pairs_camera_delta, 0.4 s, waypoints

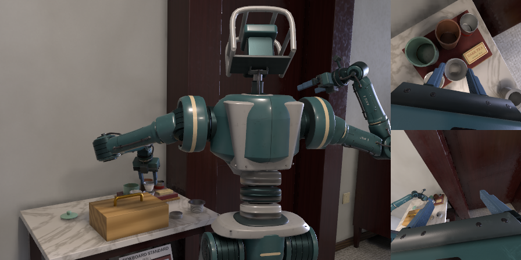R 465 -167 1524, -61 23 76, 78 2 62, 110. L -211 234 1701, 5 86 50, 99 3 -16, 51. Base. Camera 582, 2 -99 -14

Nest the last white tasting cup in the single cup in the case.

R: position x=+0 y=+0 z=+0 rotation rx=+0.1 ry=+0.0 rz=+0.0 | L: position x=-1 y=+3 z=+1 rotation rx=+0.3 ry=+0.1 rz=+0.1 grip=-3 | base forward=+0 left=+0 turn_left=+0.0
